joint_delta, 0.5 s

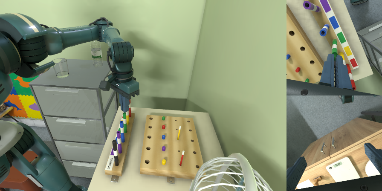R joints -7 118 34 124 128 -94 45, 307 -294 312, 0 0 -100, 0 100 0, 110. L joints 86 81 -88 131 -92 89 -64, 327 318 116, 0 0 -100, -92 40 0, 4. Torso joints 393. Base. Camera 568 -106 483, -31 78 -54, 93 38 2

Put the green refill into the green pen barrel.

L482500490497482476497496 B500500500
